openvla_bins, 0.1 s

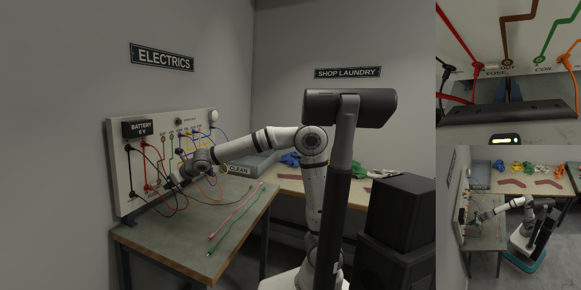R -209 172 928, -68 52 52, 49 -20 85, 10. Base. Camera 492, 0 -97 -23

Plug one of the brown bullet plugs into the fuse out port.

127 125 128 128 128 128 1 128 128 128
